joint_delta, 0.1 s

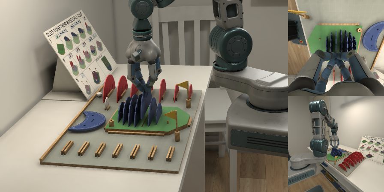R joints 24 -61 -3 125 5 59 66, 448 87 897, 2 -5 -100, 84 -55 4, 4, tips 0 -12 156, 12 0 157, 0 12 157, -12 0 157. Torso joints 504. Base. Camera -162 1407 1426, 39 -84 -36, -91 -41 -5

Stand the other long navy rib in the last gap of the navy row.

R500499515520500464504496t500511494i483500490m500483490r516500490 B500500500
